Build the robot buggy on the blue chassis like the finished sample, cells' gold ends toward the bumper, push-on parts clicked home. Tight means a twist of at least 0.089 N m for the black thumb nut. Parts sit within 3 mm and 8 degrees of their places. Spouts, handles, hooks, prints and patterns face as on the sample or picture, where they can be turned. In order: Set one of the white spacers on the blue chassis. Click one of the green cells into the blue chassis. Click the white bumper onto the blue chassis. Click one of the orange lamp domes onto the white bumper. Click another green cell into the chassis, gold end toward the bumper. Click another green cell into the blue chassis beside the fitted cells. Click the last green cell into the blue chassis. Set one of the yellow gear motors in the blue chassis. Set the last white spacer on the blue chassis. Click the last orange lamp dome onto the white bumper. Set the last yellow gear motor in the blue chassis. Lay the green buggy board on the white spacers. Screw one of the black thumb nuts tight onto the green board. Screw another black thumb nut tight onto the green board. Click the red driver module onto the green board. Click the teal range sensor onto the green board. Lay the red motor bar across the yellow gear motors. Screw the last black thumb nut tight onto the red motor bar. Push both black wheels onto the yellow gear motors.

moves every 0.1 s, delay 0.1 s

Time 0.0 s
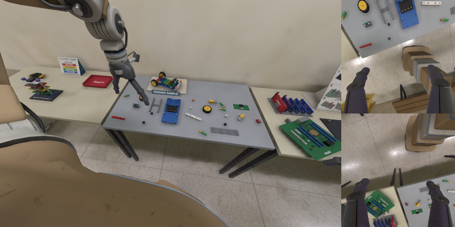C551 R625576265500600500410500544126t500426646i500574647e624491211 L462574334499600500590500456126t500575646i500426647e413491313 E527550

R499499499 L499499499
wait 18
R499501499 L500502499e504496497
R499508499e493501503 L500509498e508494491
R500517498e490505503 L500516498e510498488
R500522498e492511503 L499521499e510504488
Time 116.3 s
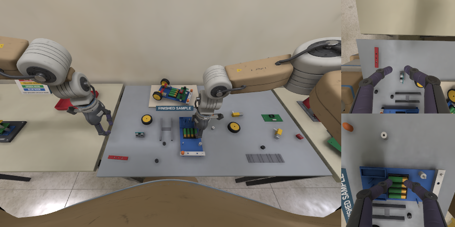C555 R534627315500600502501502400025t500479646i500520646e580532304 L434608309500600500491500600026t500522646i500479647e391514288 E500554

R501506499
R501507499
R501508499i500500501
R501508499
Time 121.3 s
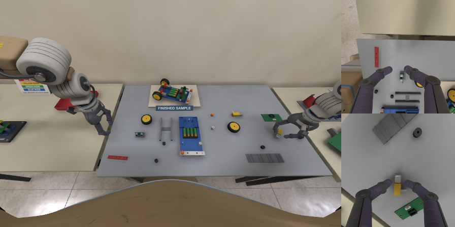C555 R642630314500600500423500564028t500478646i500522646e636536266 L434606309500600500491500600026t500522646i500479647e391513287 E500554

R499509500
R499506499
hold
hold
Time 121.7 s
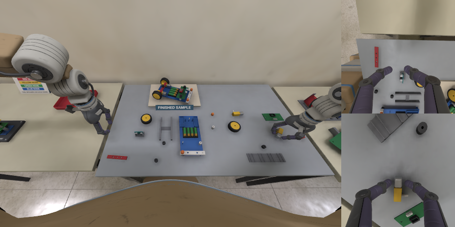C555 R642634314500600500424500564028t500478646i500522646e636537267 L434605309500600500491500600026t500522646i500479647e390513287 E500554

Rt500505500i500495500
hold
Rt500505500
Rt500505500i500495500
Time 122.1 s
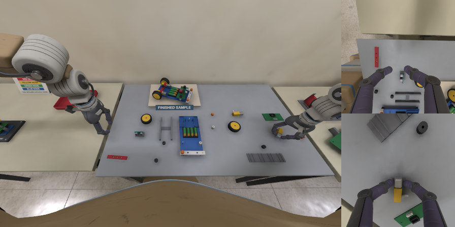C555 R642634314500600500423500564019t500483646i500518646e636537267 L434605309500600500491500600026t500522646i500479647e391513287 E500554

Rt500505500i500495500
Rt500505500i500495500
Rt500504499i500494498
Rt500511495i500484493
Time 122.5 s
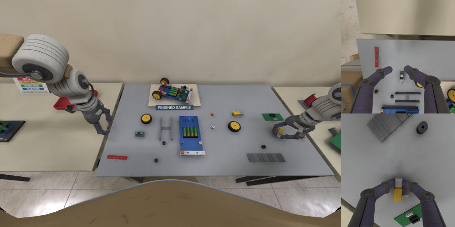C555 R642634314500600500423500564014t500485647i500516647e636537267 L434605309500600500491500600026t500522646i500479647e391513287 E500554

Rt500517491i500474487
Rt500518490i500472485
Rt500519491i500471486
hold
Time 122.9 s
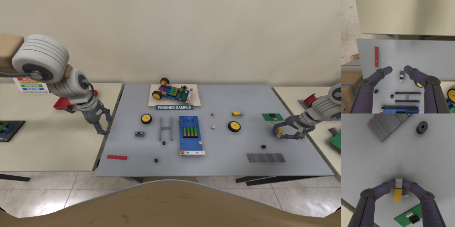C555 R642634314500600500423500564011t500487645i500515646e636537267 L434605309500600500491500600026t500522646i500479647e391513287 E500554

R499499499
hold
R499496499
R499489499
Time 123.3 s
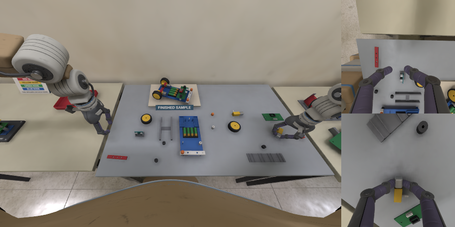C555 R642634314500600500423500564011t500487645i500515646e636537267 L434605309500600500491500600026t500522646i500479647e391513287 E500554

R497480499
R488469500500499500500
R478463501500498500500
R465467503500496500500e499485503
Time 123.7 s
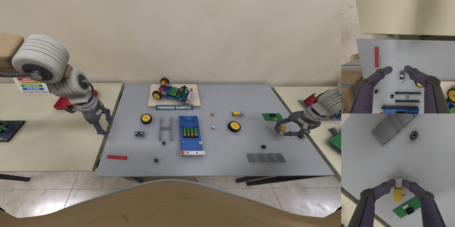C555 R639625315500600501423499564011t500487645i500515646e637534265 L434605309500600500491500600026t500522646i500479647e390513287 E500554

R455476504499494500500e493483512
R449483504499492500500e490485517
R448488505500491500500e487488520
R447492505500491501500e483488524
